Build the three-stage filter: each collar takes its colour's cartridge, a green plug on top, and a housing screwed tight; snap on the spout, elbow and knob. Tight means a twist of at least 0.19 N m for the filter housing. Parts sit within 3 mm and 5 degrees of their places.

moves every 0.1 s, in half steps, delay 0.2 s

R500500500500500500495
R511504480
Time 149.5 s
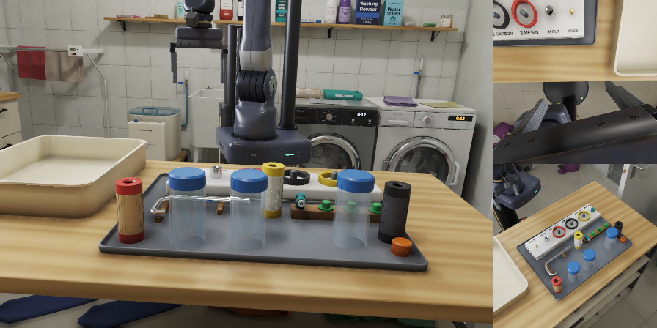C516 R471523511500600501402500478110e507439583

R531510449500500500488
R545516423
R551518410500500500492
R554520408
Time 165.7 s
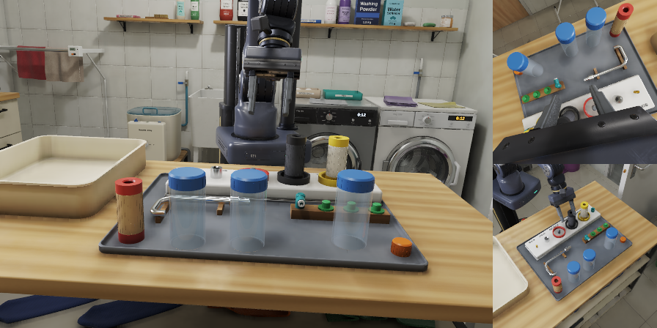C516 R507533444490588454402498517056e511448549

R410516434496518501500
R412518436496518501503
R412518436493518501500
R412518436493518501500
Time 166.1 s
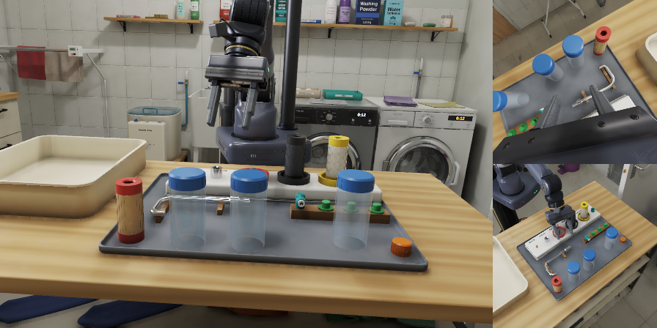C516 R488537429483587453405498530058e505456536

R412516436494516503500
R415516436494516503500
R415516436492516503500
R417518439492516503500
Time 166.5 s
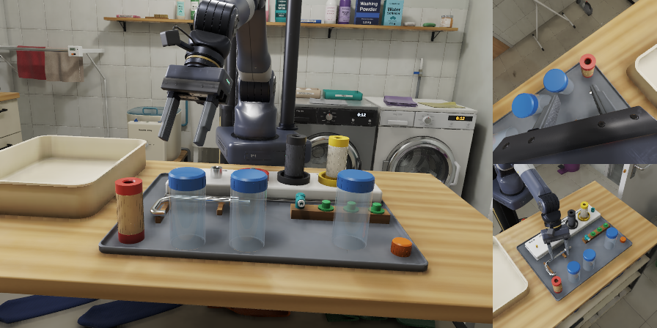C516 R469541414476585453409498542059e498469523

R434528453493514501500
R457536469496512501500
R479524485
R494506497
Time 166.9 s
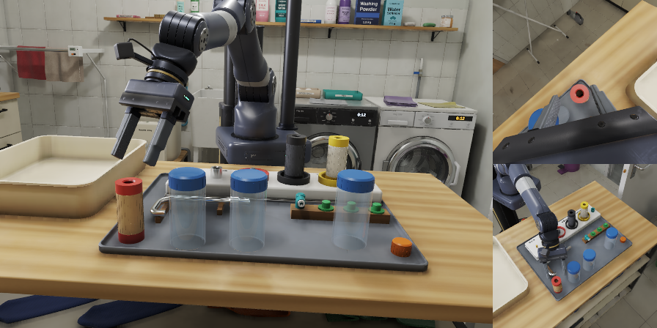C516 R454547403470583452415499552059e492484513

R500498503497500500500
hold
hold
hold
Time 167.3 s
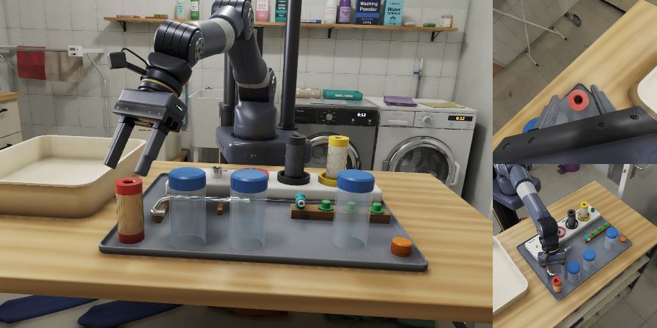C516 R454549403470582451415500553059e491485512

hold
R501496501
R503496503
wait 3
R499520504
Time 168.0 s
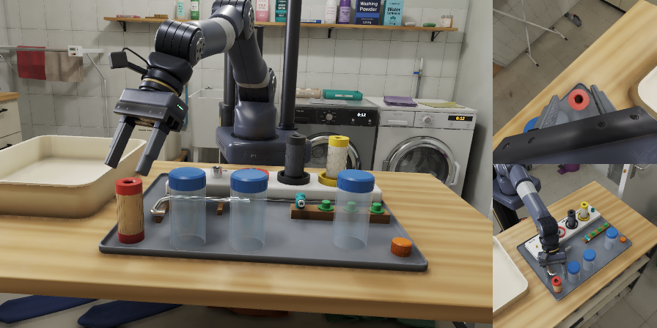C516 R454548403470582451415500553059e492484512

R499542504
R497550503
R500542503
R500526503
R501506501
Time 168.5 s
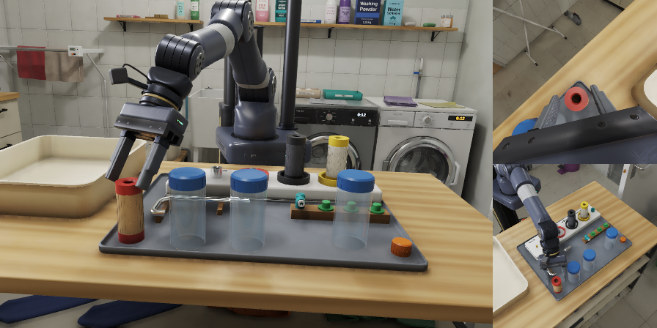C516 R454557403470582451415500553059e491487511

R500498503
R500498503500500500460
R500498503500500500460
R500498503500500500460
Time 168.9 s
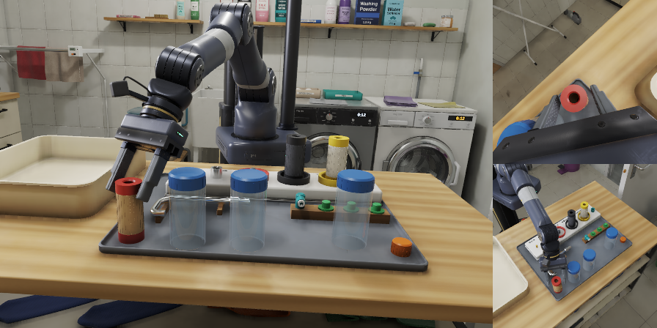C516 R454559403470582451415500553059e491487511

R501498501500500500460
R501498501500500500460
hold
hold
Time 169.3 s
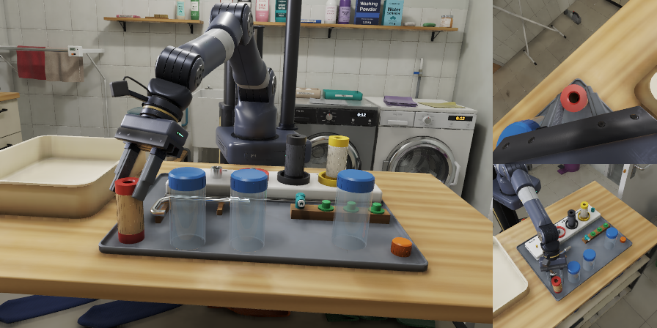C516 R454559403470582452415499553041e491487511

hold
R507464510
R517432522
R537426545
R557446565
R567464574
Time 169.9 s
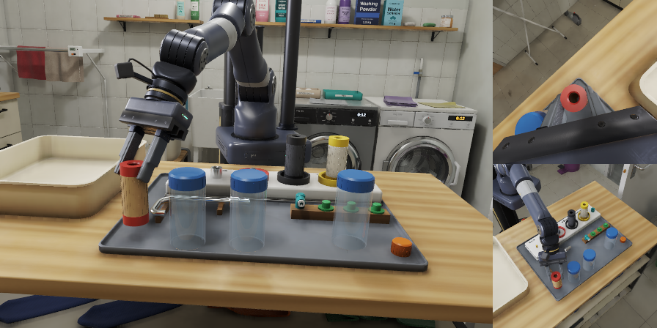C516 R458549408470582451415500552041e494477516

R569476581
R569484581
R572484581
R572484581
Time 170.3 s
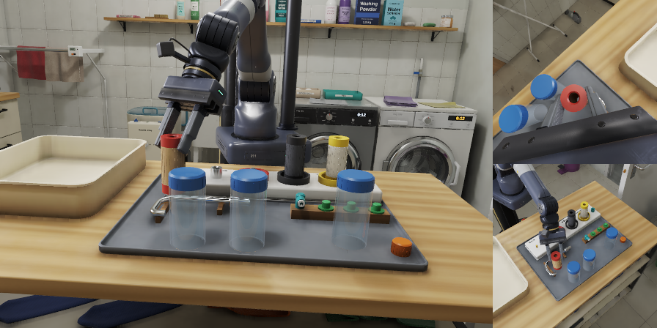C516 R470544423470582451415500552041e500464527

R569486581
R570486580
R570486580
R569486581
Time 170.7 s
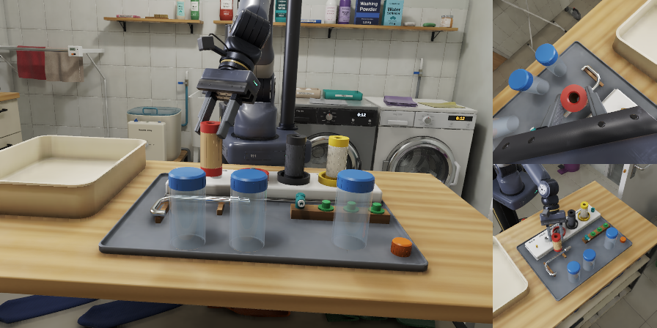C516 R488540443470582451415500552041e508450545

R567490580
R556506566
R540522545
R521518524
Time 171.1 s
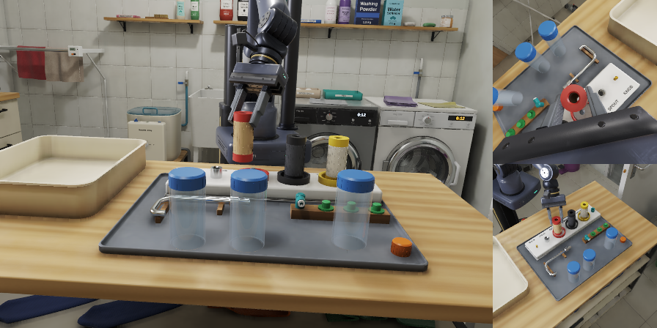C516 R501538458470582451415500552041e512445556

hold
hold
hold
hold
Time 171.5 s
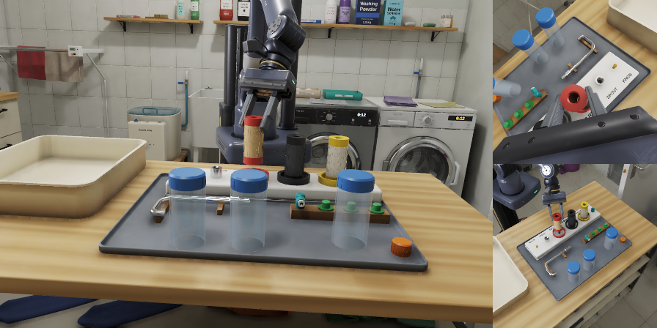C516 R504542462470582451415500552041e514444559

hold
R499500499
hold
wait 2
R500516503500502503500
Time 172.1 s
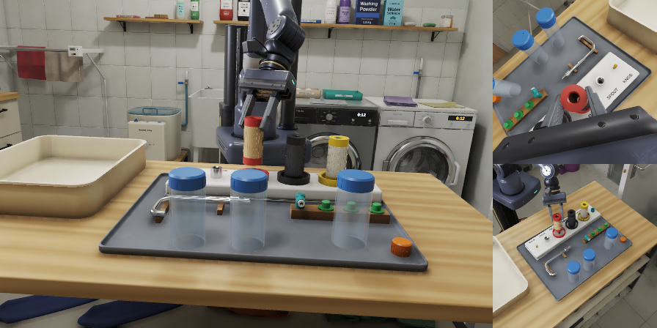C516 R504542462470582451415500552041e514444558

R501534504
R501542501
R499540501
R499524501
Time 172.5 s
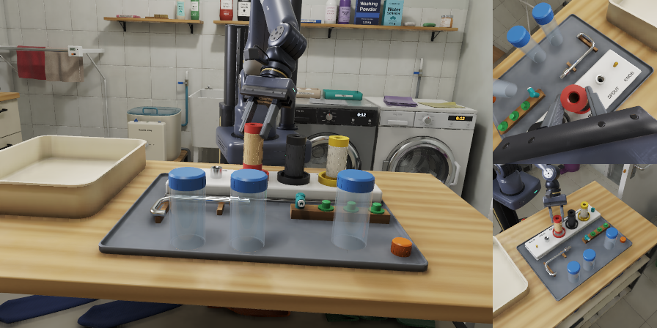C516 R505548462468582452415499553041e515446555

hold
R500502503
hold
R499502501501500499512
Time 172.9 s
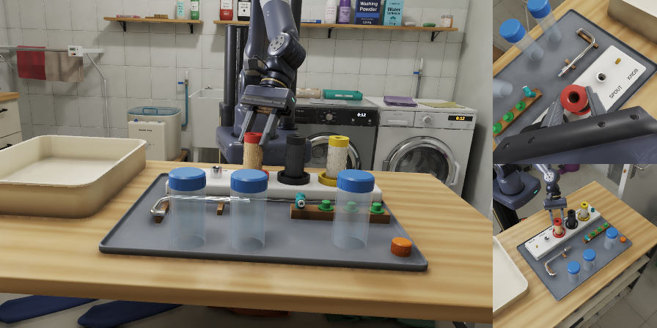C516 R505551462468581451415499553041e515446553

hold
hold
hold
hold
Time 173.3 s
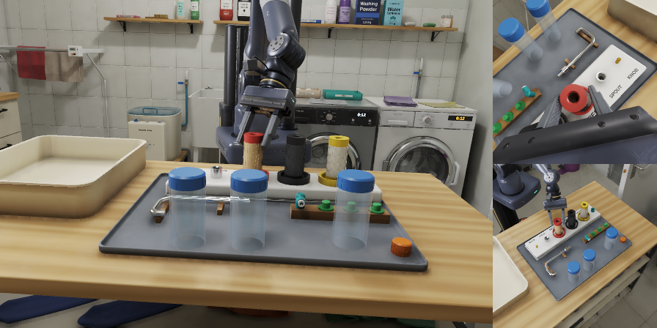C516 R505551462469582452415499553053e515446553

hold
R500462500
R504426499500500500497
R517412489503502497500
R532426473508504491493
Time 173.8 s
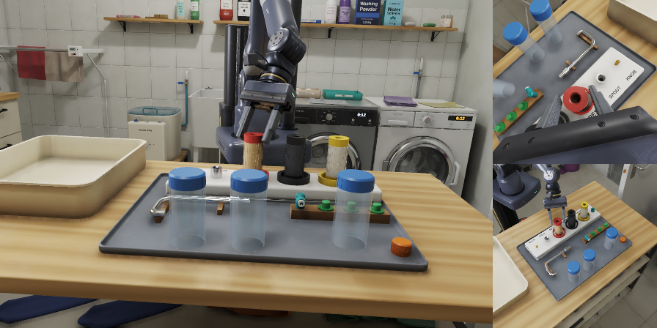C516 R505543462469582452415499553052e514445557

R550472454515508484500
R566520441521510479495
R572548436525512477500
R572554438525514477496
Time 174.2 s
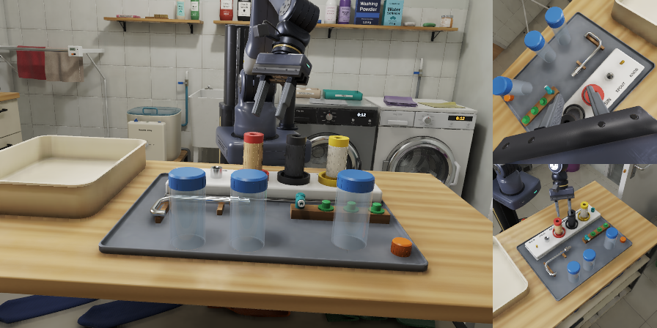C516 R516536453475589463418502558040e517448550

R572554441524514479500
R570554443524512479497
R565562446524512479500
R556568454524514479500
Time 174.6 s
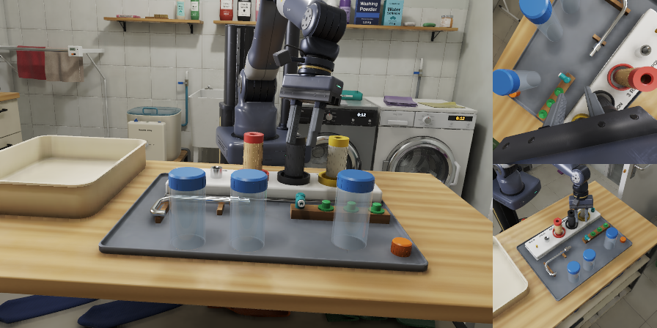C516 R531548440487598483425502566033e523463528

R536568471520512483500
R518562487514508489500
R506536497506504494500
hold
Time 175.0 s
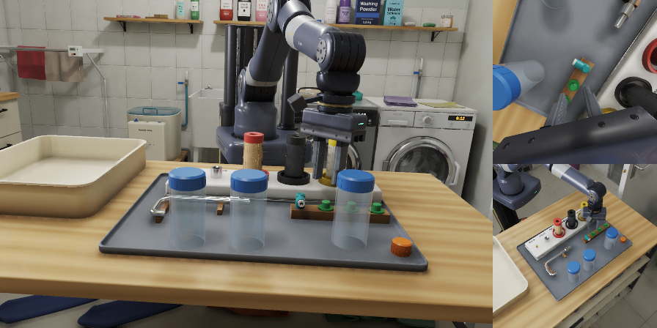C516 R540564433498600500431499573033e525482513

hold
R499498501500500500500
hold
hold
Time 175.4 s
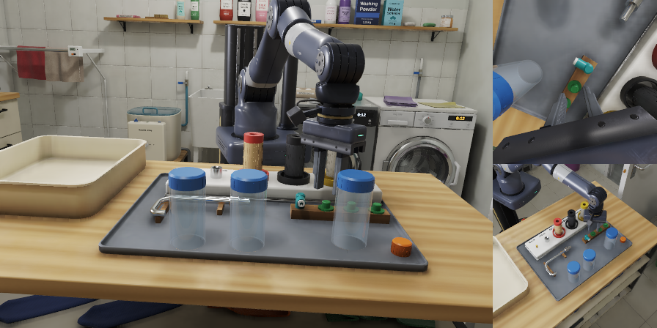C516 R541565433499600500432499573033e525483513

hold
hold
hold
R499496501
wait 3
R497516500
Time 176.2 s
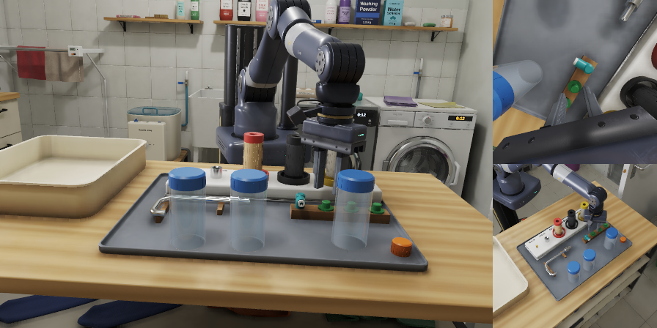C516 R541565433499600500432499573033e525483513

R496532501
R496536501
R499528501499500499500
R499518501
hold
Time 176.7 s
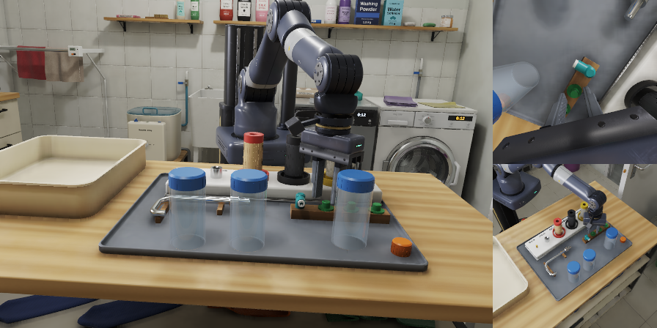C516 R540571432499600500432499573033e525485511

hold
R500498503500500500467
hold
hold
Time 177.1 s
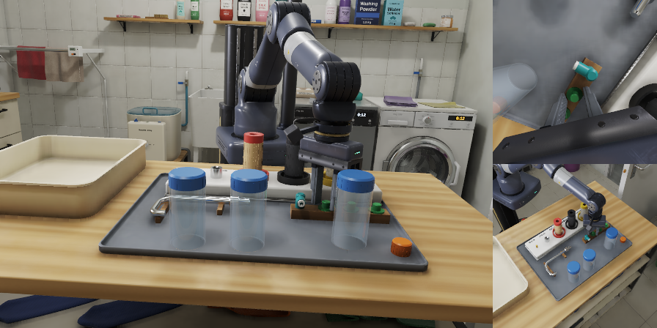C516 R540573432499600500432500573033e525486511

hold
R499498501
hold
hold
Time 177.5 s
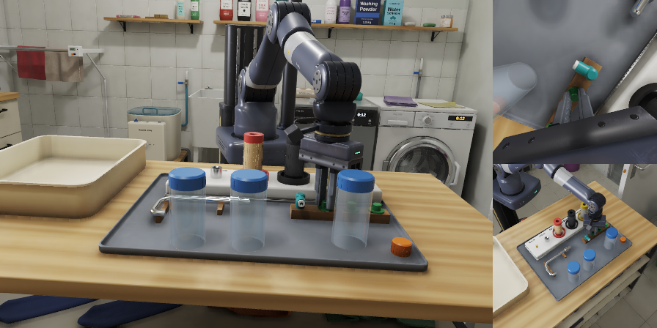C516 R540573433499600500432500573014e525486511

hold
R499466501
R499434504
R503414514
R507410524
R512412537
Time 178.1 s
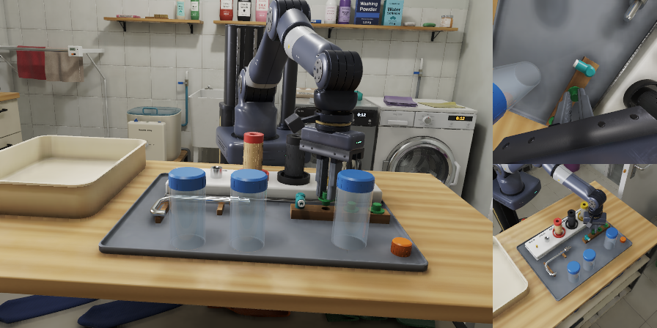C516 R540564433499600500432500573014e525481514

R516422549
R522430563
R525440572
R526450576
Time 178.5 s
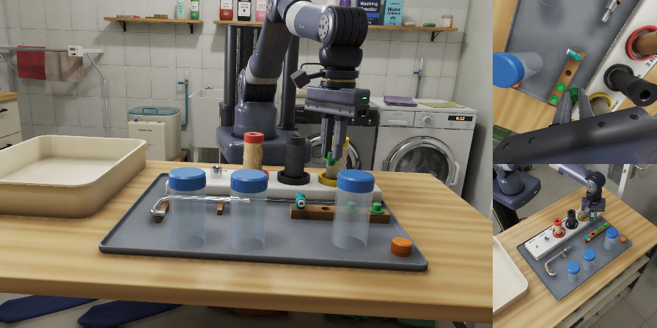C516 R543546442499600500432500573014e525467525

R528458578
R522482563
R513506544
R504512521
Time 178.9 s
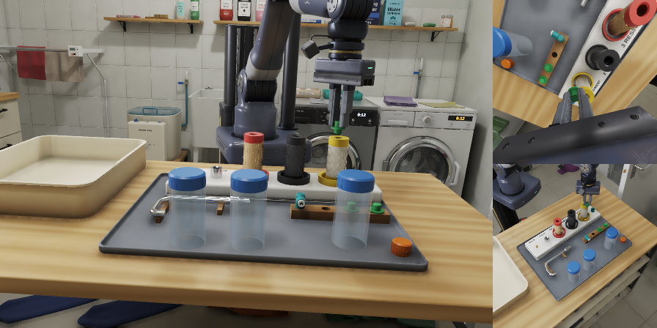C516 R549536458499600499432500573014e526456538

R501504507
hold
hold
R499508501500498500500
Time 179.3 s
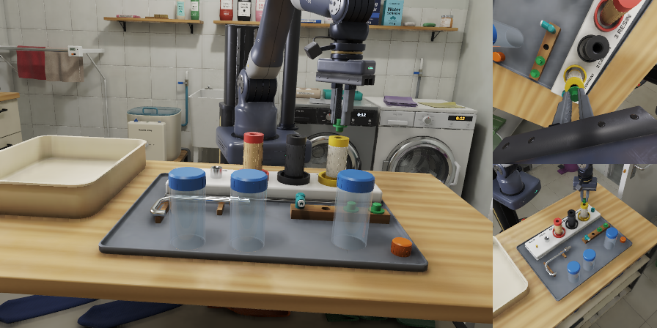C516 R550538462499600500432500573014e526455539

R497516500
R497522500
R499522501
R499524501
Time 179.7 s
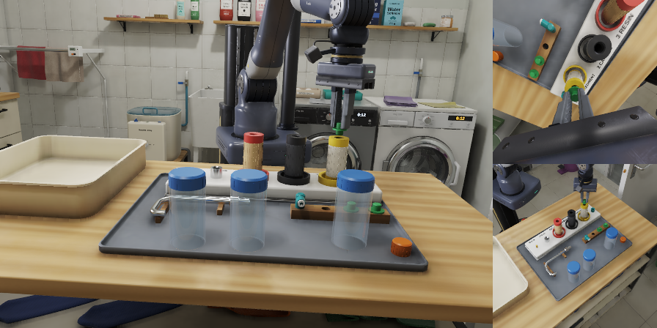C516 R550541461499600500431499573014e526456538

R499528501
R499536501
R500538503
R500534503
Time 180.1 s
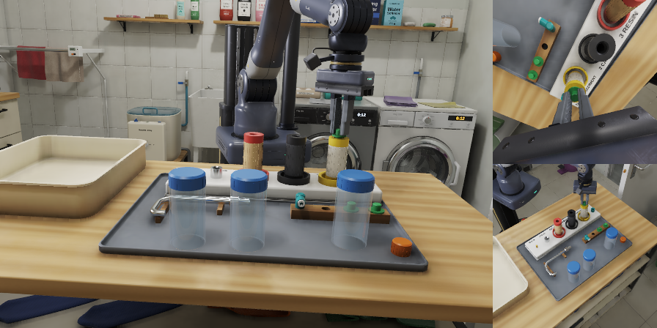C516 R550544461500600499431500573014e527457537

hold
hold
R499516501
R499502501
R500498503
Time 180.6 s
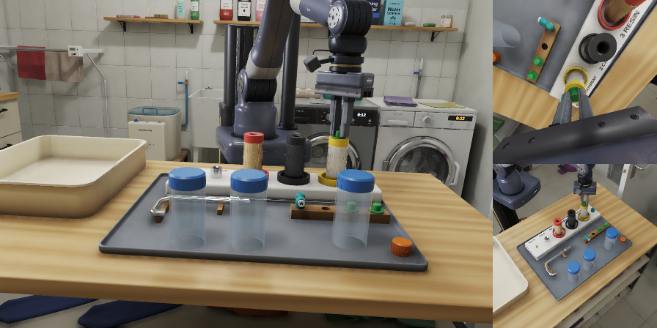C516 R550544461499600499431501573014e527457537

R500498503500500500516
hold
hold
hold
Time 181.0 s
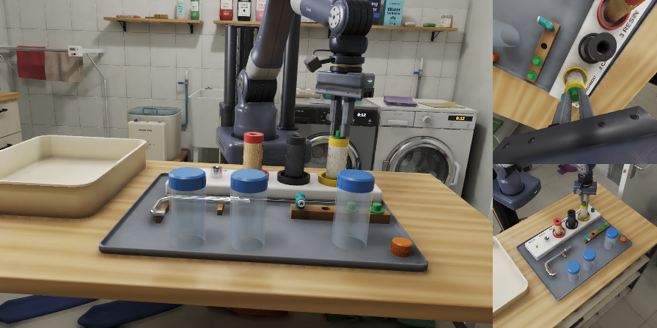C516 R551544461499600500431500573024e527457538

hold
hold
R497468500
R497442492
R500456463
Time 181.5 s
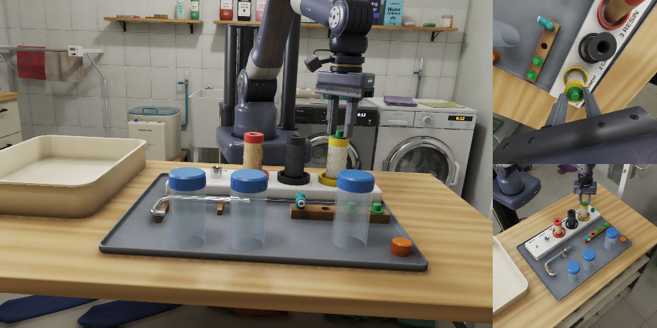C516 R550542461499600500431500573030e526456538

R502492435
R503524419
R502544421500500500503
R504558428
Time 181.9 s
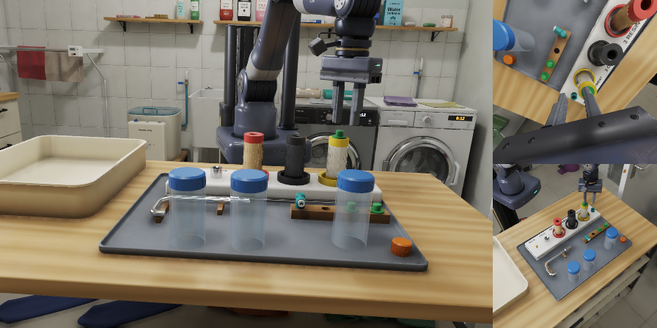C516 R551538449499600500431500573030e528464529

R504566436
R502574449
R500580463
R500572480
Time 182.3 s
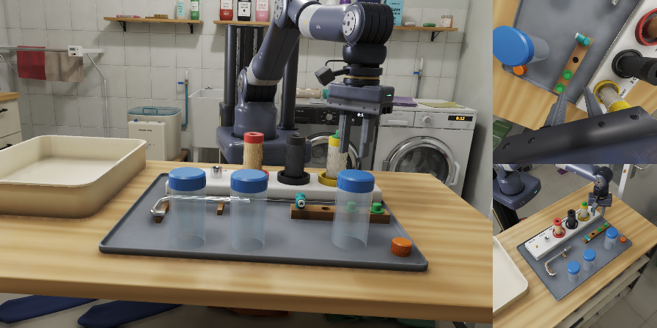C516 R552552435499600500431499573033e531480516

R500558492
R499530499
R499510501
R499498501
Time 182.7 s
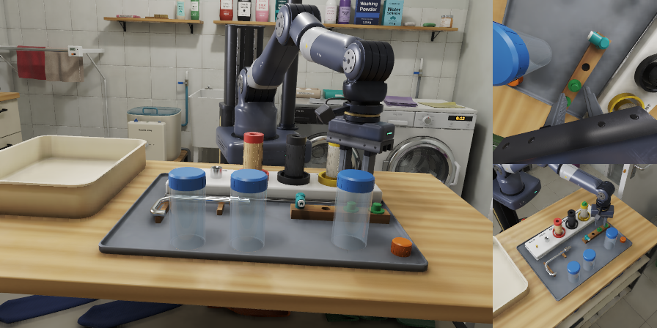C516 R553565432499600500431499573033e531487512

hold
R499500501
R497514500
R496528499
R497532500
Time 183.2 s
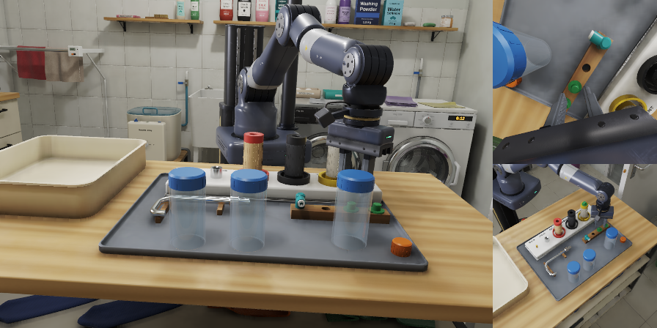C516 R552567432499600500431500573033e531487511

R497528503
R499516501
hold
hold
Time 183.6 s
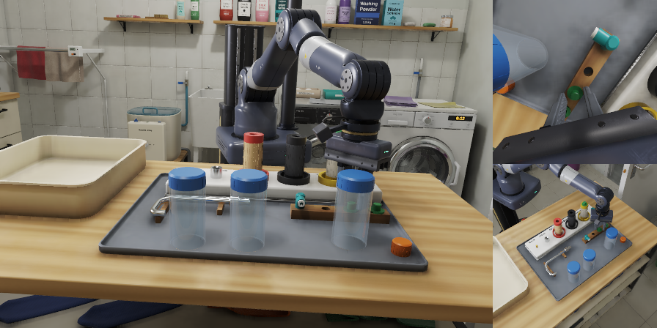C516 R552573432499600500431500573033e532490510

R499498501501500499467
hold
hold
hold
